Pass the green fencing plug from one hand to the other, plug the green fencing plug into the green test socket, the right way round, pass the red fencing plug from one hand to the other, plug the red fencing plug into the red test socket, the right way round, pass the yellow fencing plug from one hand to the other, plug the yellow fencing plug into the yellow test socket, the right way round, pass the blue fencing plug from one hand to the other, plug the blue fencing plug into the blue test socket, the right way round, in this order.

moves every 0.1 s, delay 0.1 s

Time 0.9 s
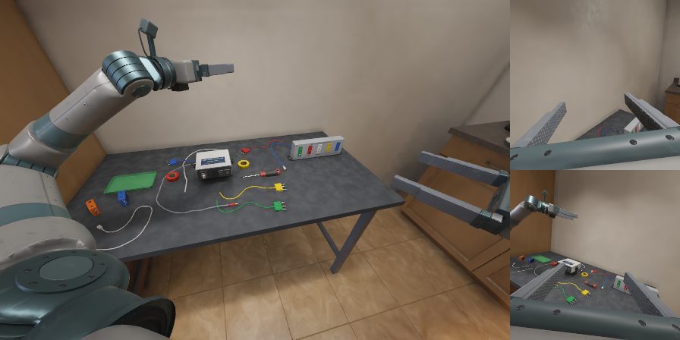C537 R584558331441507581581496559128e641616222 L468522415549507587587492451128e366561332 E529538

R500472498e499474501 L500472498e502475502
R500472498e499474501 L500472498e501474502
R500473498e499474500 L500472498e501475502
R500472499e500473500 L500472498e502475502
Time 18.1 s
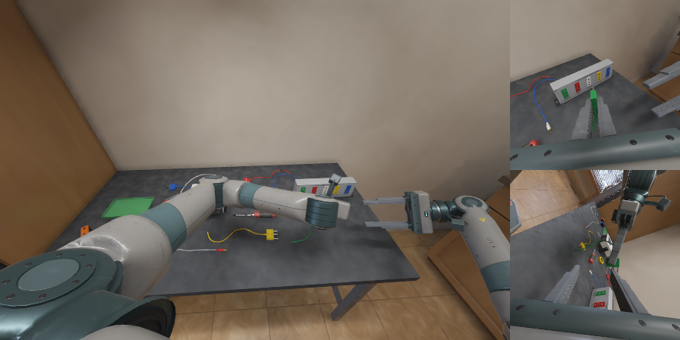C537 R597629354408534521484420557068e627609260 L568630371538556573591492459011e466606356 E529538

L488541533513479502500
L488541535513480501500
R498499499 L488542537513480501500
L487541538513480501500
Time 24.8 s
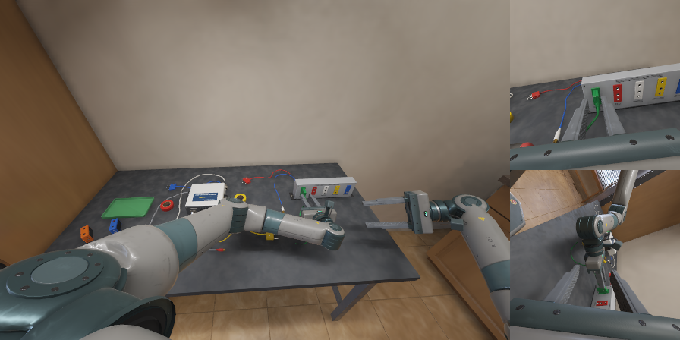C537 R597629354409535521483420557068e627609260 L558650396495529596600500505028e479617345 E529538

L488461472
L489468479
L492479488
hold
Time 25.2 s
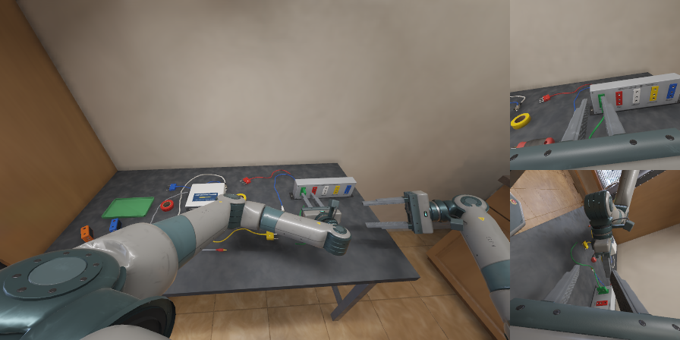C537 R597629354409535521483420557068e627609260 L555639389495529596600500505028e477615347 E529538

hold
L499498499
hold
hold
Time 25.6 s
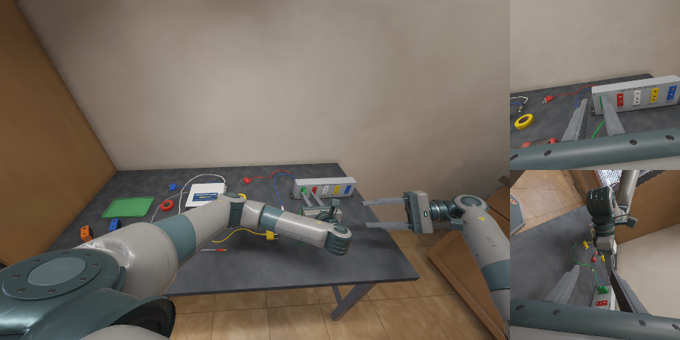C537 R597629354409535521482420557068e627609260 L555638388495529596600500506028e477615347 E529538

B501503500
B504511500
B509522500
B514534499
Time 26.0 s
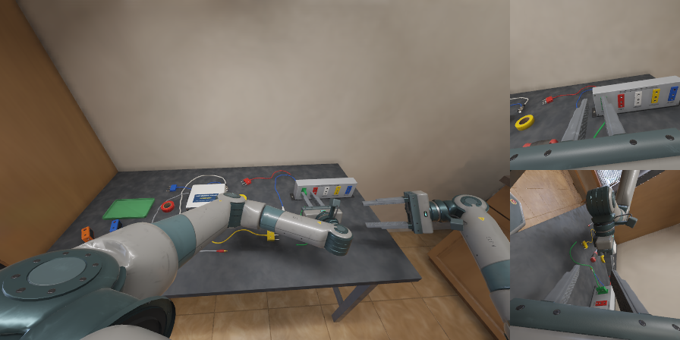C537 R597629355409535522483420557068e626609260 L555638389494528596600500506028e477615348 E529538

B519544499
B522552500
B524557500
B524560499
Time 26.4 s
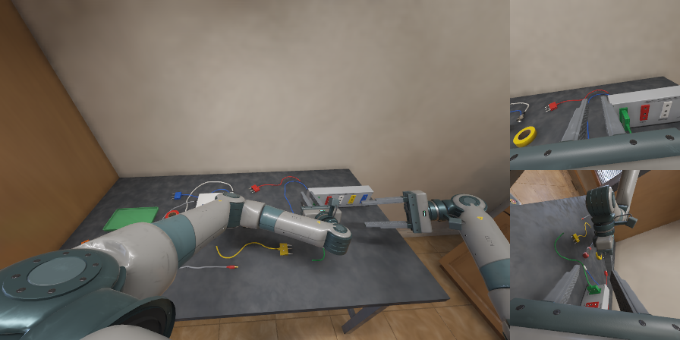C537 R597629355409535521482420557068e628609258 L555638389494529596600500506028e479615345 E529538

B524559499
B523557500
B522552500
B519545500
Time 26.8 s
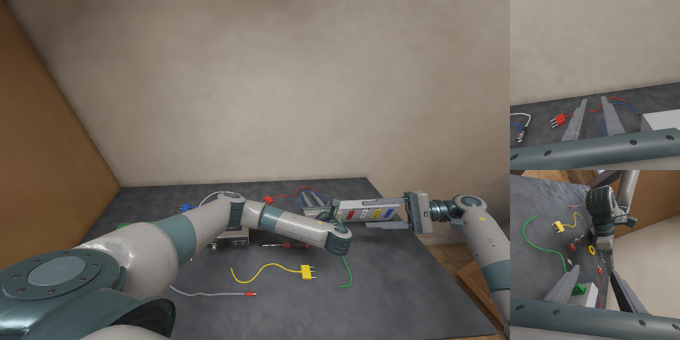C537 R597629354409535521482420557068e627609259 L555638388495529596600500506028e478615347 E529538

B515536500
B510525500
B505513500
hold
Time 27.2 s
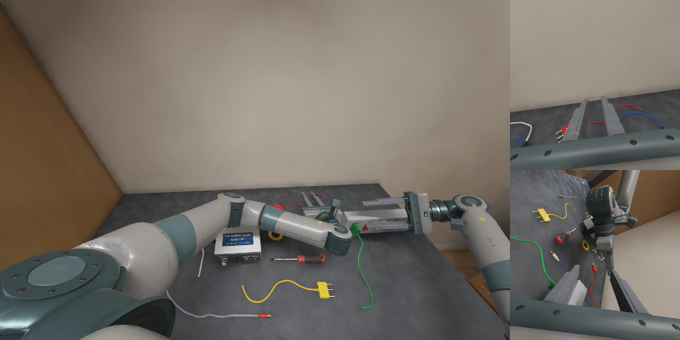C537 R597629353409536521482420558068e628609258 L555638388495529596600500506028e478615346 E529538

hold
hold
hold
hold
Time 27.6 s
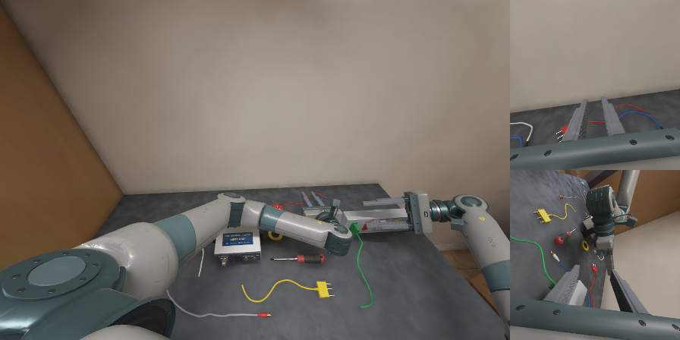C537 R597629354409535522483420557068e627609260 L555638388494528596600500506028e477615348 E529538

hold
hold
hold
hold
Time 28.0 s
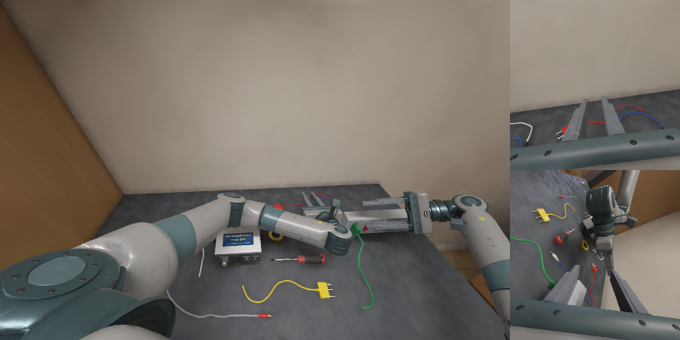C537 R597629354409535521482420557068e627609260 L555638388494528596600500506028e477615347 E529538

hold
hold
L495501501498504501540
L492504502496508502500
L488507505493512503500
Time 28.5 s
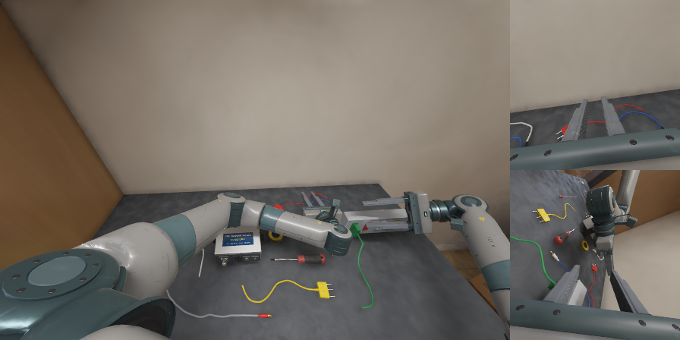C537 R597629354409535521483420557068e627609260 L554639388496529595600501504052e474614348 E529538

L484509506491515504500
L482510507489518505500
L481511507489520506500
L480512506488520506500
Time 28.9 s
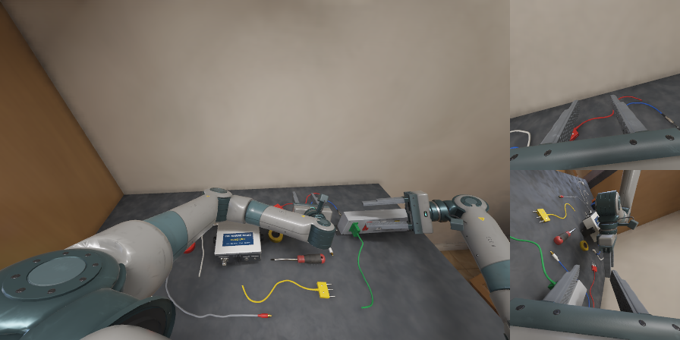C537 R597629354409535521483420557068e627609260 L550642391511539591599505486068e459611354 E529538

L479512506488520506500
L479512505488520506500
L478512505488520506500
L478512504488520506500
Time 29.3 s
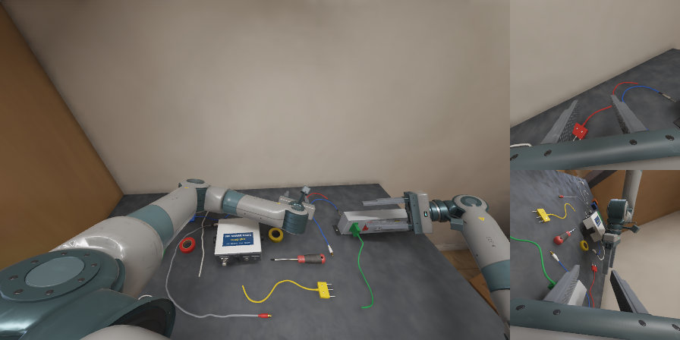C537 R597629354409535521483420557068e627609260 L544646393528552581592509463068e440604358 E529538

L477513503487520506500
L476514502487520506500
L476513501487520506500
L475513500487519506500
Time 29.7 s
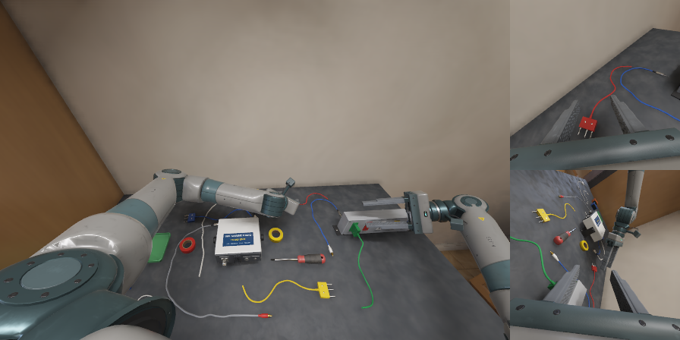C537 R597629354409535521482420557068e627609260 L536651394540565565581509442068e424595359 E529538

L475513499487519507500
L475513499487518506500
L476512499488517506500
L480510499490515505500
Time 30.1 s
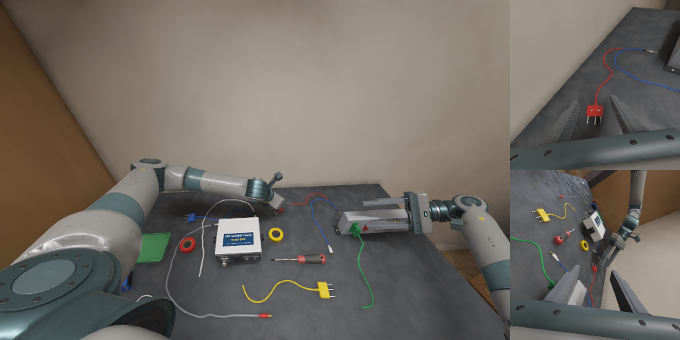C537 R597629354409535521482420557068e627609260 L529655394546575547568505426068e415588359 E529538

L484507499492512504500
hold
L495501499
L498500499499501500500
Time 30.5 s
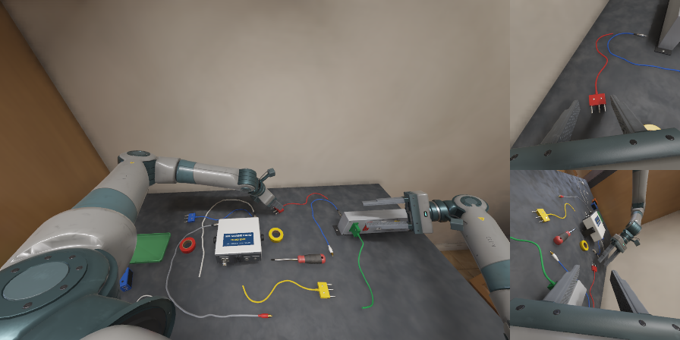C537 R597629354409535521482420557068e627609260 L523659394548581533556501417068e410581359 E529538

hold
L500499498
L500499498
hold
hold
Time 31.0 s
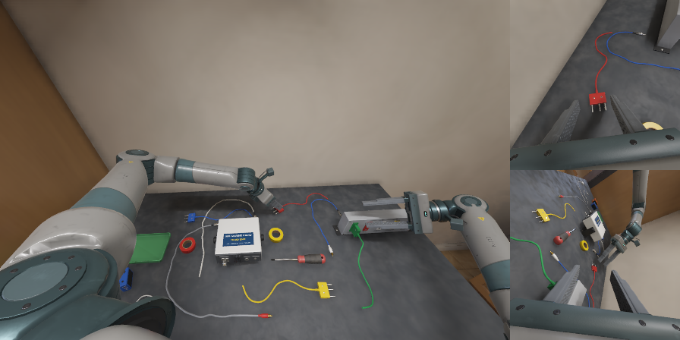C537 R597629354409535521482420557068e627609260 L523659394548582532555500417068e409581359 E529538

L501499498
hold
L501499498
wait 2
L505507501
L511515504
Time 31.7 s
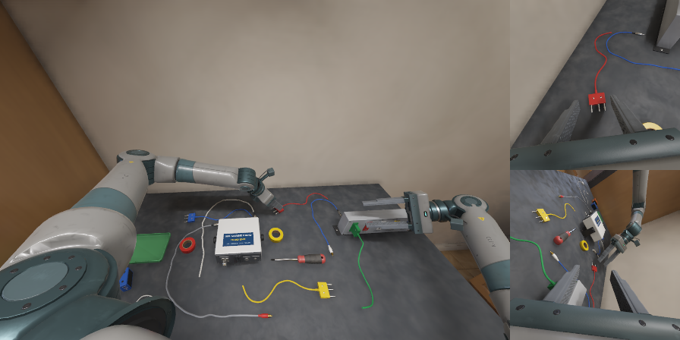C537 R597629354409535521482420557068e627609260 L523659394548582532555500417068e410581359 E529538

L516523506
L517526508
L515524508
L512520506
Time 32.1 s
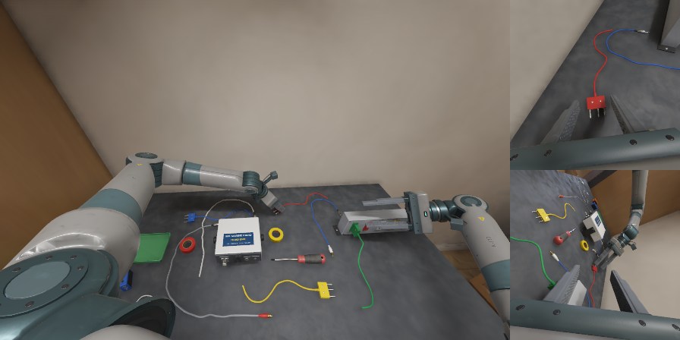C537 R597629354409535521482420557068e627609260 L528665396548582531555500417068e415585360 E529538

L508512503
hold
L501501500
hold
